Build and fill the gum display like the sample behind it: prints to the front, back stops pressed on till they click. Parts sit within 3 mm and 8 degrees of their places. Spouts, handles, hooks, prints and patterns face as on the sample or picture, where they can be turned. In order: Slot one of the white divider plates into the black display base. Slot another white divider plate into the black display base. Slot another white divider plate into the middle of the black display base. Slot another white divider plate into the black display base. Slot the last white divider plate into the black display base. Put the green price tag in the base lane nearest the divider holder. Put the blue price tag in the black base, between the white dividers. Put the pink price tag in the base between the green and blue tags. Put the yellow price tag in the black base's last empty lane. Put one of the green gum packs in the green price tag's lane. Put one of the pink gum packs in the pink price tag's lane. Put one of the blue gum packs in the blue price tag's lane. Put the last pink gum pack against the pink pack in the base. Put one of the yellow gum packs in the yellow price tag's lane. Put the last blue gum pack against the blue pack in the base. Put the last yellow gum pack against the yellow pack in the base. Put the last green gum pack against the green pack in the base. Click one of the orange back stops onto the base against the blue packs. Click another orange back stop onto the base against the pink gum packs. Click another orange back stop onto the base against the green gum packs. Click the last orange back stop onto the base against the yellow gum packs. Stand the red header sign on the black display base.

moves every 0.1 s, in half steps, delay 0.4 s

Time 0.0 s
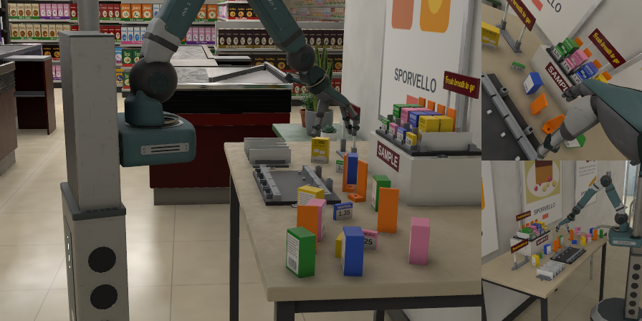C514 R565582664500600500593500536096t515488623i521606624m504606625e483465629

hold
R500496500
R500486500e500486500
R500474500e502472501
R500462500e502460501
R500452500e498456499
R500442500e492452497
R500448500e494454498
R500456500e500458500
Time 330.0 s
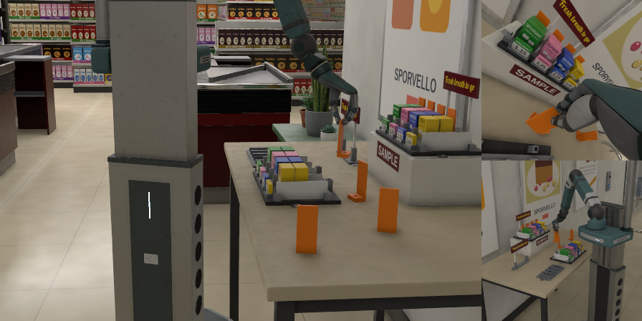C514 R571573682501599487595495470002t515536625i521553626m504553626e504445714

hold
R500500500
hold
R500500500500500500500t500507498m500498499
hold
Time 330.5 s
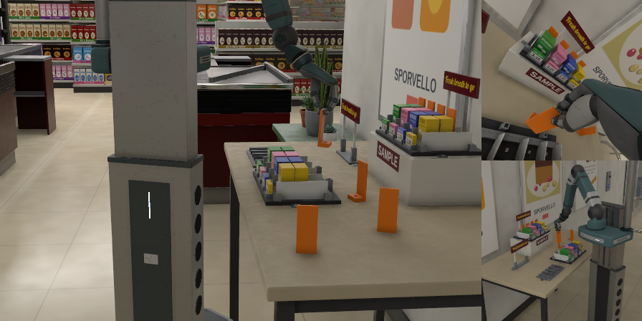C514 R562571690501599487596496472002t515536625i521553626m504553626e500439717

B497500502
B490500507
B478500514
B467499521
B456499528
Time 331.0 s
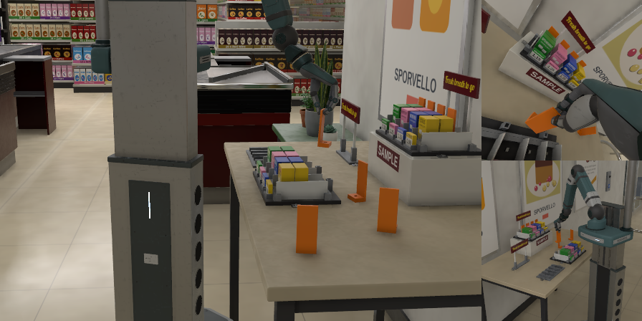C514 R562571690500599486596496472002t515536625i521553626m504553626e500439717

B448498533
B441498538
B436498541
B433498542
B432497544
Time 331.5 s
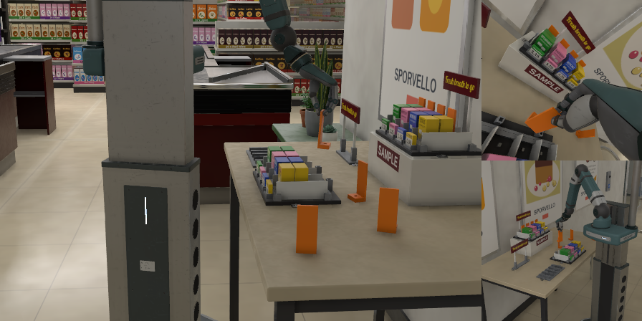C514 R560571681502599487598496482002t515536625i521553626m504553626e496439703

B434497543
B438498539
B444498534
B451498531
B460499526
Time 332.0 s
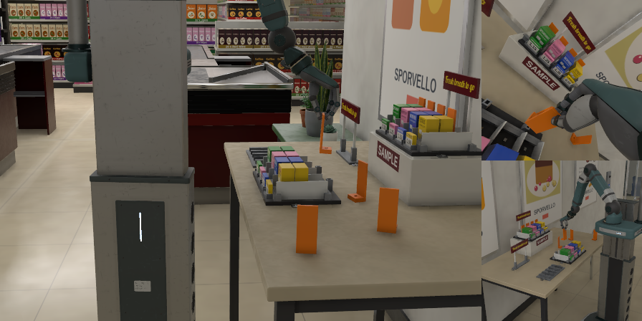C514 R559571666504599487600496496002t515536625i521553626m504553626e493439678

B470499518
B482499511
hold
hold
hold
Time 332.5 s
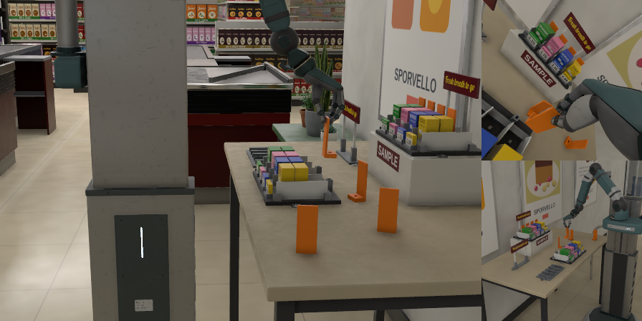C514 R560571655505599488600496507002t515536625i521553626m504553626e493439659

hold
hold
hold
hold
R491500521502498501500 B500500500
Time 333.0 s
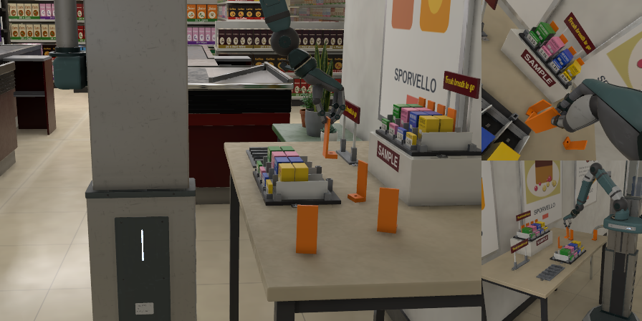C514 R560571654505599488600496507002t515536625i521553626m504553626e493439658

R480500542504496501500
R466502566506492499500
R458508578506490502500
R463524562506492502500
R477538538
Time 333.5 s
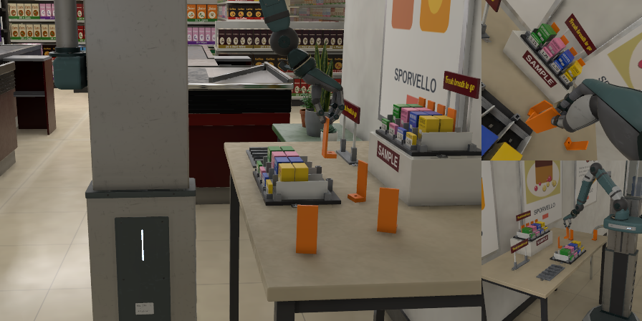C514 R557571660505599490599496509002t515536625i521553626m504553626e492439660

R488548518502498501500
R493552507
R493552503
R492552502
R492548502
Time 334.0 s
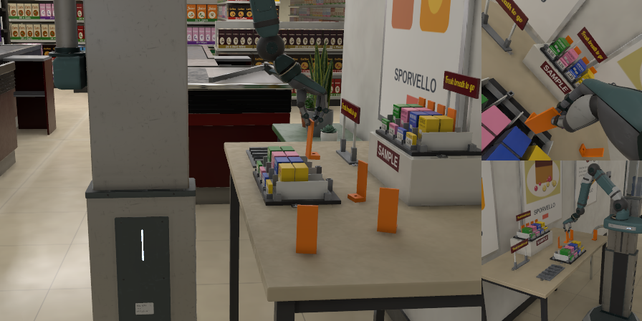C514 R551579671505600493599496514002t515536625i521553626m504553626e496442666

R493540500
R496522499
Rt499506498
hold
R499500502
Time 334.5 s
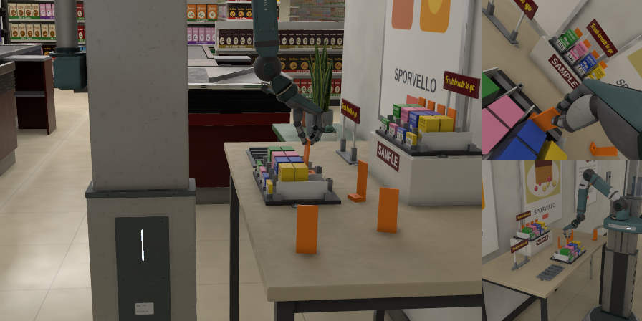C514 R549592672505600493599496514002t515536625i521553626m504553626e504452667

hold
R500500500
hold
hold
hold
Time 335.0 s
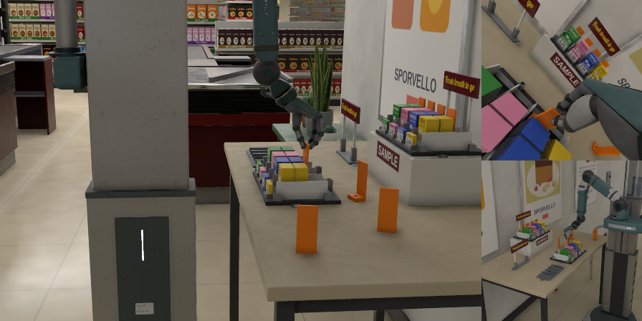C514 R549592672505600493599496514002t514536625i521553626m504553626e505453667

R500502500
R499504497
R499510497
R501514498
R500516500
R497514501
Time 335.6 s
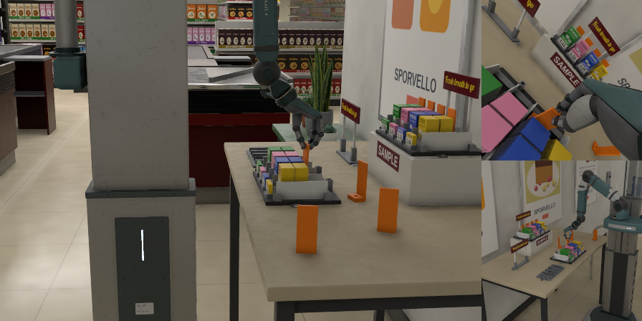C514 R549593671505600493599496514002t514536625i521553626m504553626e505454666

R494510501
R491506503
hold
hold
hold
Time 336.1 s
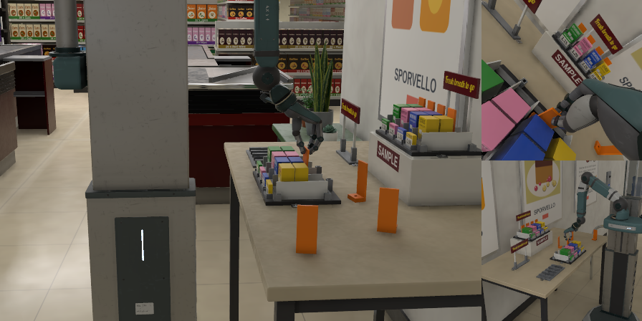C514 R548596671505600493599496514002t514536625i521553626m504553626e508457666

hold
hold
Rt501507499
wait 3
Rt501511496i500493497m500496498
Rt503527488i499483492m500491495
Rt506542476i497472484m501485491
Rt508548468i498466479m501482490
Ri499466478
hold
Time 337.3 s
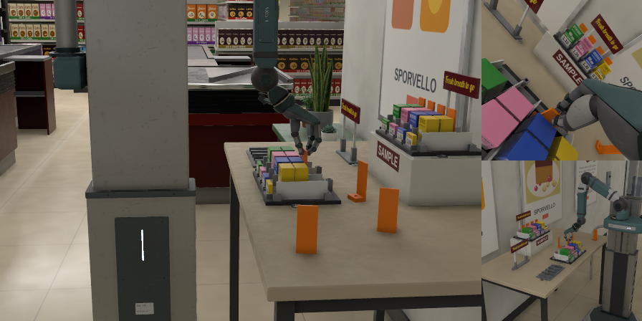C514 R547596672505600493599496514001t515536625i521552626m504553626e508457667

R498500499500500500500m501481489
hold
R499502502
R498506503
R496512502
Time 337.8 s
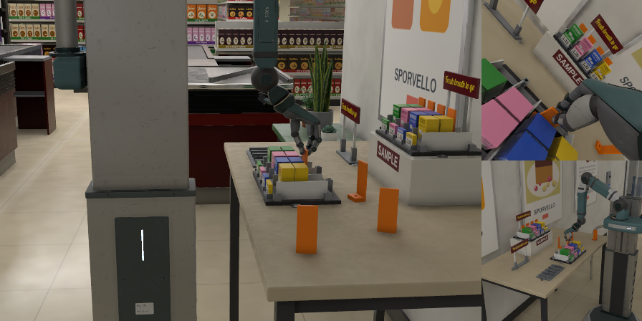C514 R547596671505600493599496514000t515538624i521552626m505553626e508457667

R497514501
R500512500
R500516500
R500518500
R499522502
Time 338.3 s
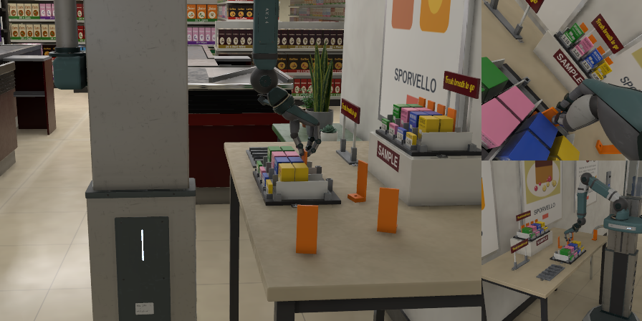C514 R547598672505600493599496515000t515538624i521552625m504552625e509459667

R501526503
R502530501
R500530500
R499532502
hold
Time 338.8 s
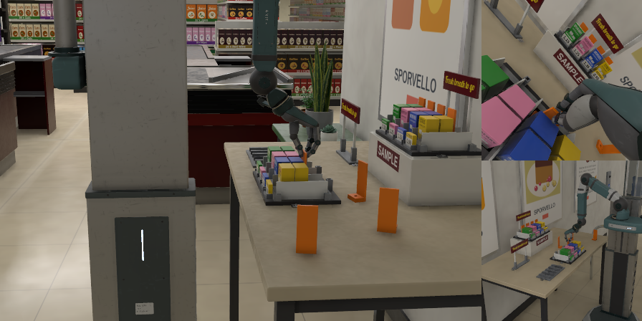C514 R547598672506600493599495515000t515538624i521551625m504551625e509459667

hold
R499524502
R499516502
R500510500
R500504500
R499500502
